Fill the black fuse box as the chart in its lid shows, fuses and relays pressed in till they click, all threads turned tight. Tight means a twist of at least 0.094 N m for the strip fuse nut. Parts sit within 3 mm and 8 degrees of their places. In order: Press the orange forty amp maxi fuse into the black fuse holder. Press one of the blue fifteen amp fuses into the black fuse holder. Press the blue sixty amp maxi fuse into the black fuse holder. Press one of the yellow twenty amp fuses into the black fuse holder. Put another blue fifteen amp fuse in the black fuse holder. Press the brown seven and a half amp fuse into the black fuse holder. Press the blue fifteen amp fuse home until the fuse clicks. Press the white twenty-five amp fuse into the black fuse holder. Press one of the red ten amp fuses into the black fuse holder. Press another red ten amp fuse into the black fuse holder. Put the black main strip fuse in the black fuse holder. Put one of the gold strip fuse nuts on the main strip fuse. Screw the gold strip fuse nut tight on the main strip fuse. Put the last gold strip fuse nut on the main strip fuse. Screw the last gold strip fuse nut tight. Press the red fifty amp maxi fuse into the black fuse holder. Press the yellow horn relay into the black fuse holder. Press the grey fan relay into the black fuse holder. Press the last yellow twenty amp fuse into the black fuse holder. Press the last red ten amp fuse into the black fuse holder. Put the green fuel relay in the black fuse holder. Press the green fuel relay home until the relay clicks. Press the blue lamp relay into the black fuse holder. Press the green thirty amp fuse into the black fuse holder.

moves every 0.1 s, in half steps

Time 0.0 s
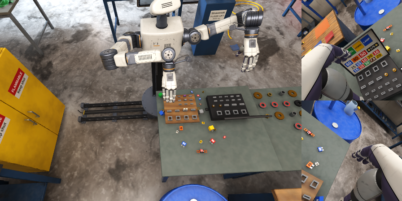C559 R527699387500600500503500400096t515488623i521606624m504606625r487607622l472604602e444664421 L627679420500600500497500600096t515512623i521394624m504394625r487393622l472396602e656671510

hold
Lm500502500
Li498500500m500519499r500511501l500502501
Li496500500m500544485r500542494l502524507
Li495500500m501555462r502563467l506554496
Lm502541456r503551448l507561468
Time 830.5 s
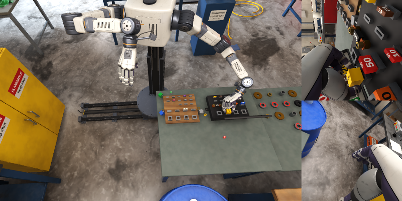C559 R478659389500600500477500403096t515488623i521606624m504606625r487607622l472604602e406623444 L632764386503573432600498503019t512477624i515430625m506456565r490457557l478459551e624704487

L500482500t502500501i500499500m500501507r500501504l500501503e509486505
L500470500503500500500t502500501m500500505r500502507l501502506
L500464500513500500500m500500502
L500466497527500502500t501494500i500506500m500500503r500501505l501501505
L499468494541500503500t500487500i500512500l500500502
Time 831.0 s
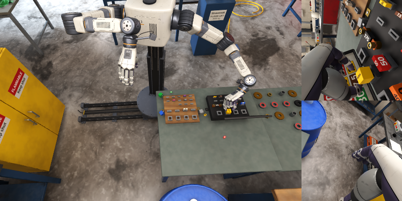C559 R478659389500600500477500403096t515488623i521606624m504606625r487607622l472604602e406623444 L632757386503579439600499503018t515476625i515430625m506457573r491460565l479461558e628697486

L499476494549500504500i500512500
L501486496540500502500t500495499i500504499m500499500r500500499
L503498497528500500500t500497500i500503500r499500500e506468455
Lt501495499i501505499m500500499r500500499
Lt501490497i502511497m500500497r500500497l500499498
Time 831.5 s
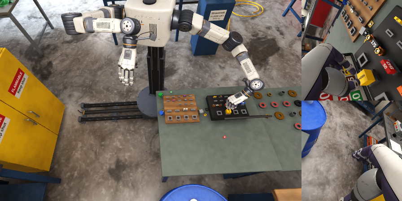C559 R478659388500600500477500403096t515488623i521606624m504606625r487607622l472604602e406623444 L632754386501594466600500503001t515464624i516442625m506456574r490460566l479461559e632687473

Lt500501500i500500501m500500501r500499500l500500501
Lt499504501i499496501m500500501r500500501l500500501
L500502500
L500512500502500501500
L499524502
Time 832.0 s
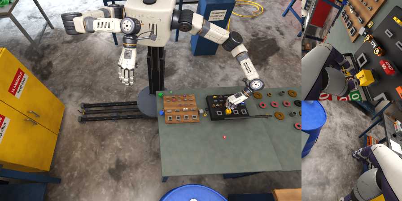C559 R478659389500600500477500403096t515488623i521606624m504606625r487607622l472604602e406623444 L632755386501594466600500503001t515465624i516442625m506456574r490460566l478461560e631688473

L502528504503500500500
L502528507504502501500
L505530509506500499500
L507538511507500498500
L509546510t501500500
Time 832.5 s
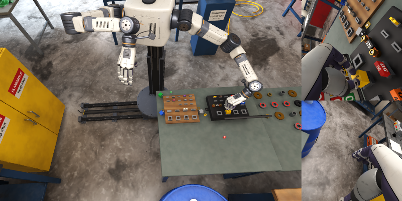C559 R476658390500600500477500403096t515488623i521606624m504606625r487607622l472604602e406623444 L632759387500595468600501503001t514465624i516441625m506456574r490460566l478461560e630690470

L511552512507500498500i500500501
L511554512
Lt501497499i500503499
Lt501493498i501507497m500500498r500499498l501500498
Lt502491498i502508497m500500497r500500497
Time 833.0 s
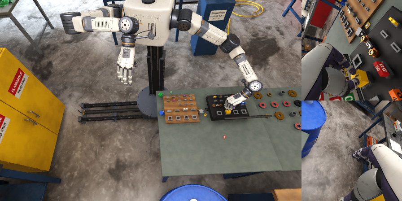C559 R476659390501600500477500403096t515488623i521606624m504606625r487607622l472604602e406623444 L632759387499595468600502503000t514463624i515440625m506456574r490460565l479461559e630691470

L511554509508502496500t502489497i502512496m500500497l501500497
L515556507t502488496i502515495m500500497r500500497
L519558503t502488496m500500497r500500497l501500497
L517558501508500496500i503516495m500500497r500500497
L517558501t502493498i502512497m500500497r500500497l500500498
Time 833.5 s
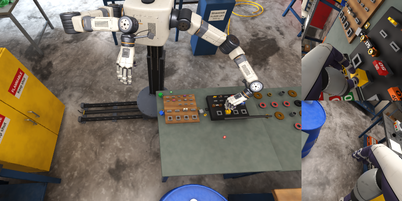C559 R475658391501600499477500403096t515488623i521606624m504606625r487607622l472604602e406623444 L633759387498595468600502502000t514461623i515438625m507456569r491460561l480461555e629691468

Lt502496499i502509498m500500497l500499498
Lr499499499l500499499
L514556502
L511544496504500493500m500500501r499499501l500500501
L508530491499500494500
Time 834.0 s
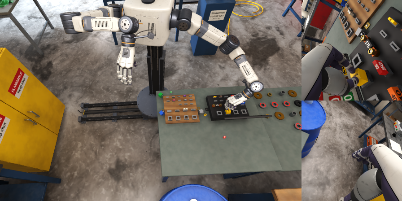C559 R476658390501600500477500403096t515488623i521606624m504606625r487607622l472604602e406623444 L633759387498595469600502502000t514460623i515437625m507456566r490459559l479460554e629691468

L507512485498498496500
L504494483495498496500e509484508
L502478486i501508498m500500501
L498466493t500498499i500504499
L497472500t499506502i499496502m499501506r500501505l500501505
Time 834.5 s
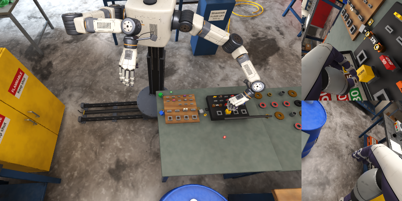C559 R478659388500600500477500403096t515488623i521606624m504606625r487607622l472604602e406623444 L633755384500594467600501502000t516458623i517445624m507456568r490459560l479460554e631687470

Li499496502
Lm500500505
Lr500500502
L501504498t500501500
hold
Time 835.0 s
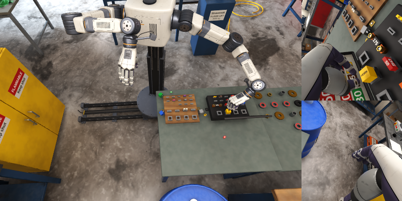C559 R478659389500600500477500403096t515488623i521606624m504606625r487607622l472604602e406623444 L633754384500594466600501502000t515464625i516442626m506456574r490460565l478461559e631687470

hold
hold
L500498500502488504500
L501500498506474508500
R501500498 L500500497510460513500
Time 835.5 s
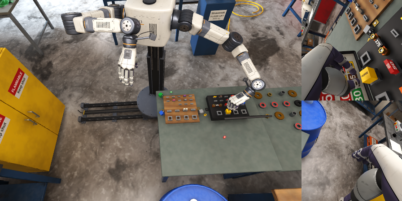C559 R477659389500600500477500403096t515488623i521606624m504606625r487607622l472604602e406623444 L633753384501595468599503512000t515464624i516442626m507456574r490460566l478461559e632687472

L498498499513448516500
L497496500513440516500
L497496500513438516500e508492543
L497498500514436514500
L498498499514436512500
